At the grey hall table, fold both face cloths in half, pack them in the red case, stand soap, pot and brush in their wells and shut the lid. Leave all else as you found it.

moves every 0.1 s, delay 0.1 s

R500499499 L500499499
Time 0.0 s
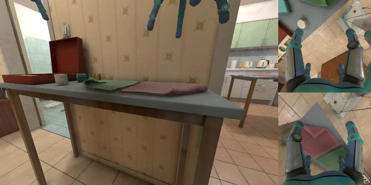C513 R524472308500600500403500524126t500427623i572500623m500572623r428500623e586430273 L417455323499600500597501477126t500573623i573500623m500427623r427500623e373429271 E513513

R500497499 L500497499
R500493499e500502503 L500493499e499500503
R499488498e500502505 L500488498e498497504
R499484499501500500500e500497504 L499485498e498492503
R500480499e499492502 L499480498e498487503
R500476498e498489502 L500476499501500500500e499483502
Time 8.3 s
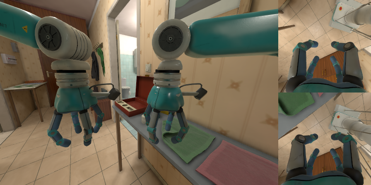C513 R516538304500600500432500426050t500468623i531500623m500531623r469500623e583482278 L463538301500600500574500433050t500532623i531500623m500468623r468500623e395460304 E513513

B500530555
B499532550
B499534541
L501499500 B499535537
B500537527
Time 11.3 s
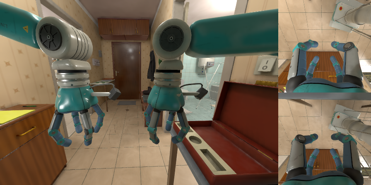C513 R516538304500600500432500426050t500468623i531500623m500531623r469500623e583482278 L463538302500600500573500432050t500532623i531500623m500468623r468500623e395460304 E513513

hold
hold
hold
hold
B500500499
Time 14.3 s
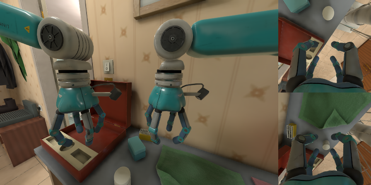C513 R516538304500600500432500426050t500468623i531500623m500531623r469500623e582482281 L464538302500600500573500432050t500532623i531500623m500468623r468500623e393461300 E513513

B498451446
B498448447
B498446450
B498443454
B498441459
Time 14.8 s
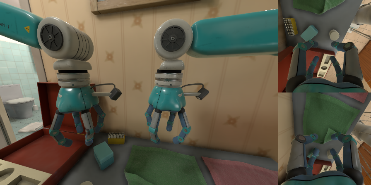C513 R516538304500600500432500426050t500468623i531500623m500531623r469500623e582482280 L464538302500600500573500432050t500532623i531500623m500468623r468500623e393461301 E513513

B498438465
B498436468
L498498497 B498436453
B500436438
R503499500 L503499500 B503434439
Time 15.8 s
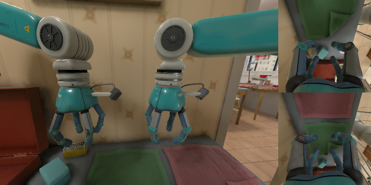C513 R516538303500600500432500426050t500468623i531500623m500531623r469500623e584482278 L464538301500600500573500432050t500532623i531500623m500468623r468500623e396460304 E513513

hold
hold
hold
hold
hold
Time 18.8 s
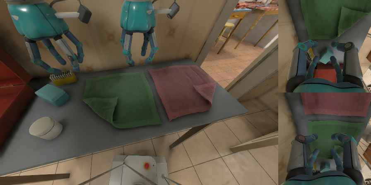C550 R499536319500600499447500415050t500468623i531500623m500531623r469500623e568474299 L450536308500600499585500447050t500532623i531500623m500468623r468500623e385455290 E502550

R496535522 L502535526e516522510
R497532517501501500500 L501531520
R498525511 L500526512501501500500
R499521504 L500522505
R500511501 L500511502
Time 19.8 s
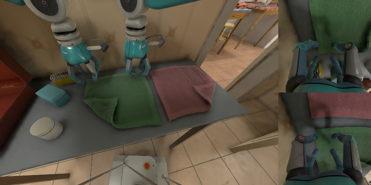C550 R497558331500600500445500416050t500468623i531500623m500531623r469500623e557486295 L450558322500600500583500445050t500532623i531500623m500468623r468500623e393469295 E502550

hold
hold
L500499499
hold
hold
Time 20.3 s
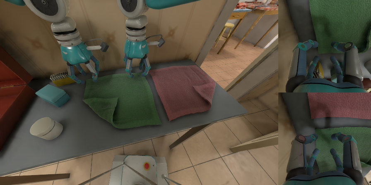C550 R497558331500600500445500416050t500468623i531500623m500531623r469500623e557486295 L450558322500600500583500445050t500532623i531500623m500468623r468500623e393469295 E502550

R501501499 L501502498
R504508500 L501508497
R505512500 L501512497
R504512500 L500512498
R502509499 L500509498
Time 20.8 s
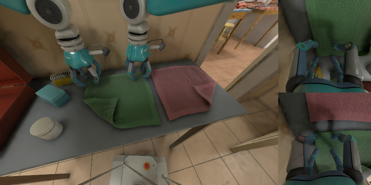C550 R499562331500600500445500416050t500468623i531500623m500531623r469500623e558488295 L451562321500600500583500445050t500532623i531500623m500468623r468500623e394471295 E502550

R501505499 L500505498
R500503499 L500503498
R500502499
Ri501500501m500501501
Rr499500501 L500502499
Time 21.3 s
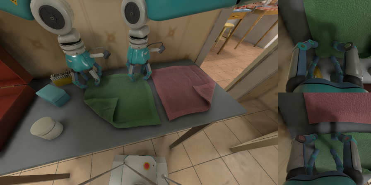C550 R499564332500600500445500416050t500468623i531500623m500531623r469500623e557490294 L451564321500600501583501445050t500531623i531500623m500468623r468500623e394473296 E502550

hold
Li501500500
Lt500501501
hold
Lm500501500
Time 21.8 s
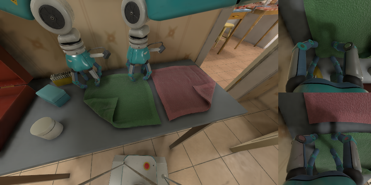C550 R499564332500600500445500416050t500468623i531500623m500531623r469500623e557490294 L451564321500600501583500445050t500531623i532500623m500468623r468500623e394473296 E502550

Rt500505500i496500500m500495500r505500500 Lt500495500i496500501m500506500r505500500
Ri495500500
Rt500506500m500495500r506500500 Lt500494500i495500500
Rt500506500i495500500m500494500r506500500 Lt500494500i494500500m500506500r506500500
Rt500506500i494500500r506500500 Lt500493499i493500499m500506499
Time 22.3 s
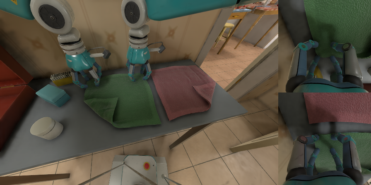C550 R499564332500600500445500416046t500472624i530500623m500530624r471500624e557490294 L451564321500600501583500445044t500529624i531500624m500472624r469500624e394473296 E502550

Rt500507499m500493499r507500499 Lt500498499m500506499r507500499
Rt500507499i493500499m500498499r508500499 Li493500499m500506499r507500499
Rt500507499i493500499r508500499 Li498500499m500505500r503500499
Rt500506500i498500499 Lm500505500
Rt500505500i498500499r503500499 Lm500505500
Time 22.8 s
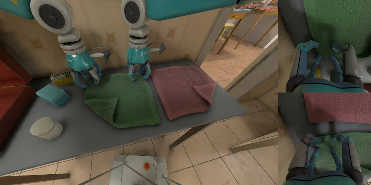C550 R499564332500600500445500416035t500481623i528500624m500530624r475500625e557490294 L451564321500600501583500445034t500526623i529500624m500479623r471500624e394473296 E502550

Rt500505500 Li499500500m500505500r502500500
Rt500506500i498500500 L499502499m500505500
Rt500506500i499500500 Lm500506500
Rt500507499 Lm500506500
Rt500507497i492500498m500492498r510500497 Lm500507499
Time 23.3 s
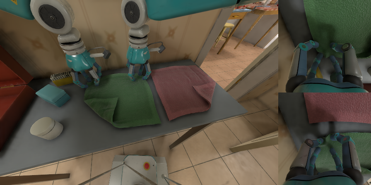C550 R499564332500600500445500416030t500486625i528500624m500530624r475500624e557490294 L451564321500600501583500445029t500526623i529500624m500484624r471500624e394473296 E502550

Rt500516490i477500490m500476490r524500488 Lm500504498r502500499
Rt500523483i465500480m500464480r534500478 Lt500490496i485500494m500516491r516500494
Rt500521484i468500479m500467479r531500478 Lt500480491i471500486m500529480r529500486
Rt500518487i476500484m500479487r527500481 Lt500474485i463500477m500532472r536500477
Lt500481489i473500483m500524480r526500483
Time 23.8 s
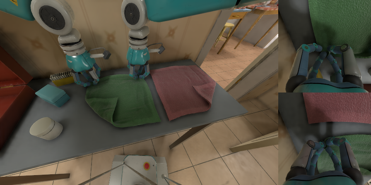C550 R499565331500600500445500416001t500497619i513500618m500511617r488500619e557490294 L451565321500600500583500445004t500516619i516500619m500499617r486500618e395473295 E502550

Lr523500485
Ri476500483m500480486r527500480 Li476500485
R501498500t500519486r528500480 L499498499t500483490i475500484r523500485
R501495499 L499495499m500524480
R501490499 L500490499t500482490i475500483r524500484
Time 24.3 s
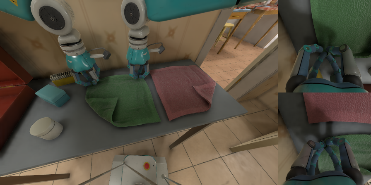C550 R499564331500600500445500416001t500497620i513500619m500511617r488500620e557490294 L451564321500600500583500445003t500515619i514500619m500499617r487500618e394473295 E502550

R500484500m500479486r528500479 L501484500t500482489m500525479
R499479500i475500482 L501479500i474500482
R500479499t500520485m500479485 L501479499t500481488m500526478r525500483
R500483499 L501484499
R500491499 L500491499r525500482
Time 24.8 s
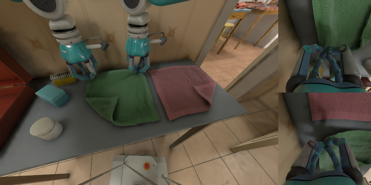C550 R499557331500600500445500416001t500497620i513500619m500511618r488500620e559486295 L451557321500600500583500445003t500515620i514500620m500499618r487500619e393468295 E502550

Li473500481
Lm500527477r526500482
Lt500480488
Lt500480487
Li473500480m500527476r527500481
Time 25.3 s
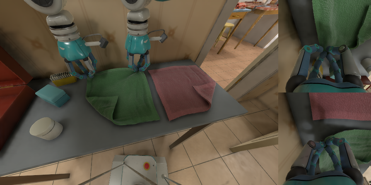C550 R499555331500600500445500416001t500497620i513500619m500511618r488500620e560485296 L451555321500600500583500445002t500515621i514500620m500500619r486500620e393467295 E502550

Lt500479487i472500480m500527475
R500499498 Lr527500480
hold
Lt500479486m500528474
Li473500480
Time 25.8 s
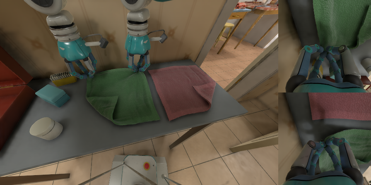C550 R499555331500600500445500416001t500497620i513500619m500511618r488500620e560485296 L451555321500600500583500445002t500515621i513500620m500500619r487500620e393467295 E502550

hold
Lr528500480
hold
R500493500 L500493500
R500480502501500500500 L500480501501499500500
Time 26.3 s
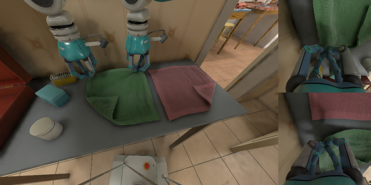C550 R499555331500600500445500416001t500497620i513500619m500511618r488500620e560485296 L451555321500600500583500445002t500515621i513500620m500500620r487500620e393467295 E502550

R500466503502499500500 L500466503502498500500
R500454504504499501500 L501454503503498501500
R500447505504499501500 L500447503504499501500
R499444505503499501500r529500478 L500444503504499501500
R499444504502499500500e504466504 L500444503
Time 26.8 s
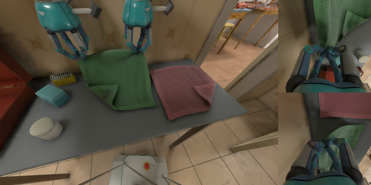C550 R499536333499600505446503416001t500497620i513500619m500511618r488500620e563475298 L451536322499600505585503447002t500515621i513500620m500500620r487500620e390456293 E502550

R499444503502500500500e501467503 L500444502501499500500e497469492
R500454500 L500453500501500500500
R501477494501500500500 L501476494
R503501488 L503501488
R504517483499500500500 L504518483
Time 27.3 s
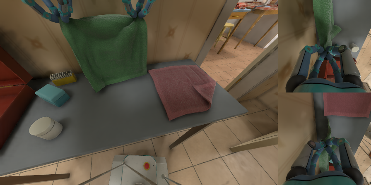C550 R498512334498600508447506416001t500497620i513500619m500511618r488500620e565462300 L451512323498600508585506447002t500515621i513500620m500500620r487500620e388443290 E502550

R505523477 L505524478499500500500
R506522472498500500500m500478485 L506523472498500500500
R507517468498500499500 L507517468498500499500
R509509464497500499500 L508509464498499499500
R509503461497500499500 L509503461497499499500
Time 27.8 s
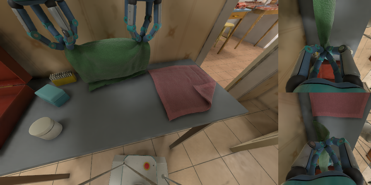C550 R501523321499600506447504416001t500497620i513500619m500511618r488500620e571468299 L454523310499600505585504447002t500515621i513500620m500500620r487500620e388448291 E502550

R510499459497500500500e514501499 L510500459497500500500e506498504
R510502459497500499500 L509502459497500500500
R509508461497500499500m500478484 L509508461497500499500
R507516465 L508516465
R507523469 L507524469
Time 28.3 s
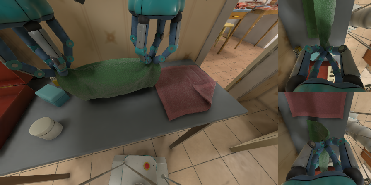C550 R506527298500600500447500415001t500497620i513500619m500511618r488500620e578471299 L459527287500600500585500447002t500515621i513500620m500500620r487500620e391449293 E502550

R507525473499500500500 L506526473
R505522478 L505523478
R503516484 L503516484
R501507491 L501507491
R500501497 L500501497
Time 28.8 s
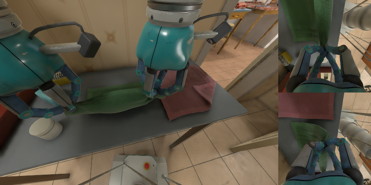C550 R509538287500600499447500415001t500497620i513500619m500511618r488500620e580479297 L462538276500600499585499447002t500515621i513500620m500500620r487500620e397461297 E502550

hold
hold
hold
hold
R500499501 L500499501
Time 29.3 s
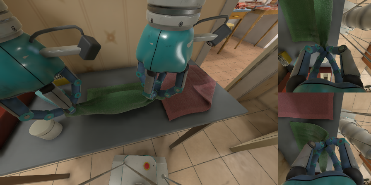C550 R509539287500600499447500415001t500497620i513500619m500511618r488500620e580480297 L462538275500600499585499447002t500515621i513500620m500500620r487500620e397461298 E502550

R499503511 L498503512e499498498
R497508523 L496508524500501501500e495496498
R495512531501501500500 L495511532
R495513534 L495513535501501500500
R496514532 L495514533501501500500
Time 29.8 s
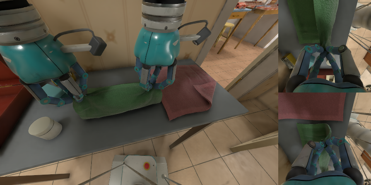C550 R508542297500600500446500416001t500497620i513500619m500511618r488500620e579480297 L461542286499600499585500447002t500515621i513500620m500500620r487500620e396460297 E502550

R496516527 L495516529
R497517523501501501500 L496517524500501500500
R497517520 L497517520
R498518517500501500500 L497518517
R498519515 L498519516501501500500
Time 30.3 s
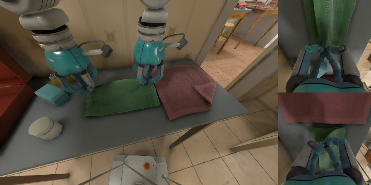C550 R506552311500600500445500416001t500497620i513500619m500511618r488500620e576484296 L459552301499600500584500445002t500515621i513500620m500500620r487500620e395465296 E502550

R498518514 L498518515
R498515512m500479485 L498515513m500528474r527500480
R499508506t500512491i481500489m500485491r521500486 L499508507t500486491i481500487m500518484r520500487
R499500501t500495499i496500498m500499500r504500497 L500501501t500499498i498500498m500495498r503500498
Rt500483502i508500503m500510504r492500502 L500497499t500509502i511500503m500478503r490500503
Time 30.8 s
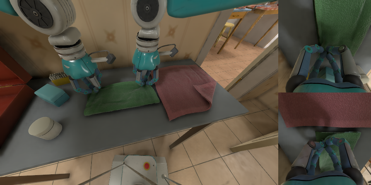C550 R505560317500600500445500416001t500496620i513500620m500511618r488500620e572488295 L458560307499600500583501445002t500515621i513500620m500499620r487500620e396470297 E502550

Rt500481503i510500504m500512505r490500503 Lt500511502i512500503m500474503r488500503
Rt500484503i510500504m500512505r489500503 Lt500511503i513500504m500474504r488500503
Rt500494501i505500501m500505502r494500501 Lt500504501i506500502m500489502r494500501
R500496499t500496500i504500500m500505500r495500500 L500496499t500504500i505500500m500494500r495500500
R500485500t500492500i509500500m500509500r491500500 L500485499t500506500i506500500m500495500r494500500
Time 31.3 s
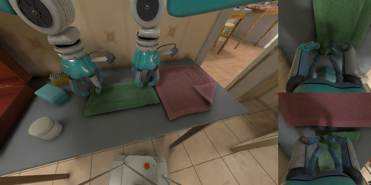C550 R505559317500600500445500417033t500476623i523500623m500523623r477500623e572488295 L458559307499600500583501445040t500526623i526500624m500473623r474500623e396470297 E502550

R502472501 L502472501e500481501
R511463506i506500500 L511463506t500503500i504500500e506475504
R522462514501499500500 L522461512499499500500m500499500
R533473523500497500500 L533473519499497500500
R540487529500497500500 L541487525500496499500
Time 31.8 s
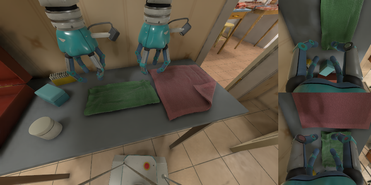C550 R510546320500600501445500416049t500469623i531500623m500531623r469500623e577480297 L462546310499600500584501445050t500532623i531500623m500468623r469500623e399461298 E502550

R543496531500497500500e524492497 L543495527500497499500
R541497529500497500500e522492496 L541496526500497500500
R533497523 L533496520
R523498516500498499500 L524498513500498500500
R512498509 L512498507
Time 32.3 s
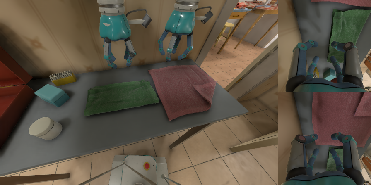C550 R531542335500600500450500414050t500468623i532500623m500531623r468500623e590476295 L483542323499600499587500450050t500532623i532500623m500468623r468500623e419463304 E502550

hold
L500499499501500499500
hold
L499499499
hold
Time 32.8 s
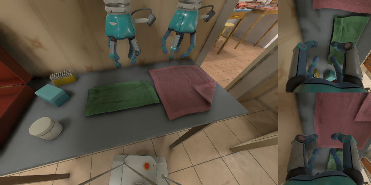C550 R534542338500600500451500413050t500468623i532500623m500531623r468500623e591476295 L486542325500600500587500451050t500532623i532500623m500468623r468500623e422464304 E502550

hold
hold
hold
hold
B499501495
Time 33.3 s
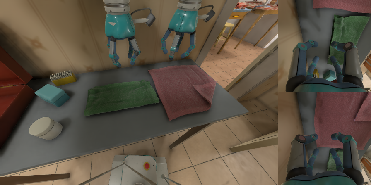C550 R534542338500600500451500413050t500468623i532500623m500531623r468500623e591476295 L486542325500600500587500451050t500532623i532500623m500468623r468500623e422464304 E502550

B499501482
R501498498 B500501466
B500500460
R502499500 L501499500 B500498468
R500499500
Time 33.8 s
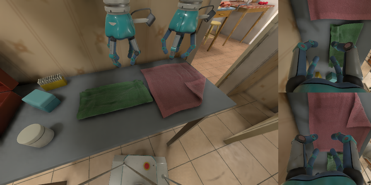C550 R534542338500600500451500413050t500468623i532500623m500531623r468500623e590476296 L486542325500600500587500451050t500532623i532500623m500468623r468500623e421464303 E502550

R498498499
hold
hold
hold
R500499500
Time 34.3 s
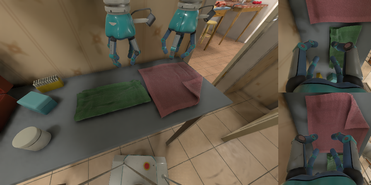C550 R534542338500600500451500413050t500468623i532500623m500531623r468500623e591476295 L486542326500600500587500451050t500532623i532500623m500468623r468500623e422464304 E502550

hold
hold
R510499506 L510498505 B500500500
R521499513 L521499511
R531500519 L531499517
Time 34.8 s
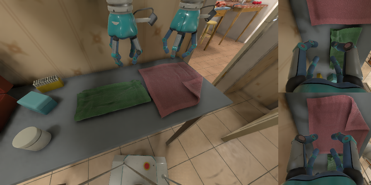C550 R535542339501600500451500413050t500468623i532500623m500531623r468500623e591476295 L488542327500600500587499451050t500532623i532500623m500468623r468500623e424464304 E502550

R534501523 L535501520
R532507522 L532507518
R526515517 L526514514
R518522511 L518521510501500500500
R510525506 L510525506
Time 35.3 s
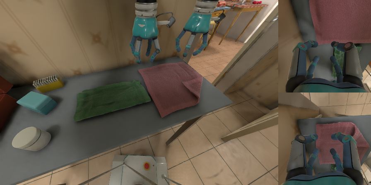C550 R552547350500600500451500413050t500468623i532500623m500531623r468500623e594477294 L505547337500600499587500451050t500532623i532500623m500468623r468500623e444471303 E502550

R504523502 L504523502
R501518500 L501519500
R500510499 L501510499
L500502499
hold
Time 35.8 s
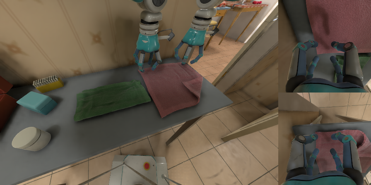C550 R554557352500600500451500413050t500468623i532500623m500531623r468500623e592484293 L507557338500600500587500451050t500532623i532500623m500468623r468500623e451478300 E502550

hold
hold
hold
R500498500 L500498500
hold
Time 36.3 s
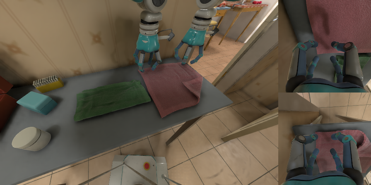C550 R554557352500600500451500413050t500468623i532500623m500531623r468500623e592484293 L507557338500600500587500451050t500532623i532500623m500468623r468500623e451478300 E502550

hold
hold
R499502499 L500503499
R497509500 L499509499
R497513500 L499513499
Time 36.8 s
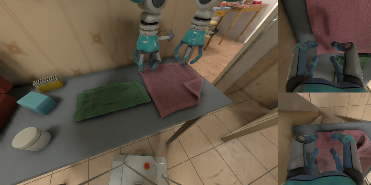C550 R554558352500600500451500413050t500468623i532500623m500531623r468500623e591484293 L507558338500600500587500451050t500532623i532500623m500468623r468500623e451479300 E502550

R498513499 L499513499
R499509499 L499510499
R500505499 L500505499
R500502499 L500502499
hold
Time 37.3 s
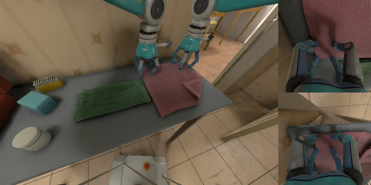C550 R553563352500600500451500413050t500468623i532500623m500531623r468500623e588487293 L507564338500600500587500451050t500531623i532500623m500468623r468500623e453483298 E502550

R500502499
hold
L500502499
hold
hold
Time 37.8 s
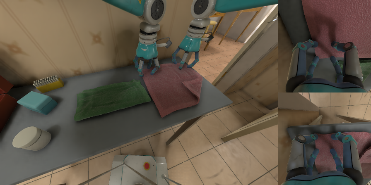C550 R553563352500600500451500413050t500468623i532500623m500532623r468500623e588487293 L507564338500600500587500451050t500531623i532500623m500468623r468500623e453483298 E502550

Rt500504500i496500500m500496500r504500500 Lt500497500i496500500m500503500r504500500
Rt500505500i495500500m500495500r505500500 Lt500496500i495500500m500504500r505500500
Lt500496500
Rt500505500i494500500m500494500r506500500 Lt500495500i494500500m500505500r506500500
Rt500505500r506500500 Lt500495500m500505500
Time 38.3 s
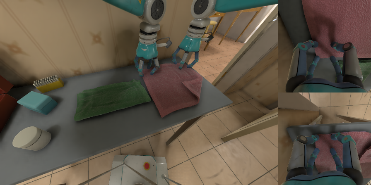C550 R553563352500600500451500413045t500472623i530500623m500530624r470500624e588487293 L507564338500600500587500451046t500530623i531500624m500471623r469500624e453483298 E502550

Rt500505500i494500500m500494500r506500500 Lt500494500i494500500m500505500r506500500
Rt500506500i493500499m500493499r507500499 Lt500494500i498500499m500505500r502500499
Rt500506500i493500499m500493499r508500499 Lt500494500m500505500
Rt500506500i493500499m500492499r508500499 Lt500494500m500505500
R501503500500500500500t500506499i494500499m500497499r507500499 Lt500493499m500506499
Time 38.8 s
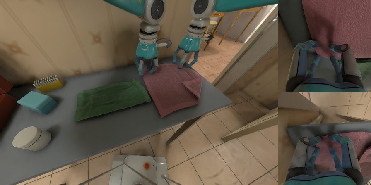C550 R553563352500600500451500413034t500480624i525500624m500527624r474500624e588487293 L507564338500600500587500451034t500523624i531500624m500476624r469500624e453483298 E502550

Rt500506499i494500499m500498499r508500499 Lt500498499i499500500m500506500r501500500
Rt500506500i494500500 Lm500506500
Rt500505500r503500499 L499502500m500506500
Rt500505500i495500500 Lm500507499
Rt500506500i493500500 Lt500493497i491500497m500510495r509500497
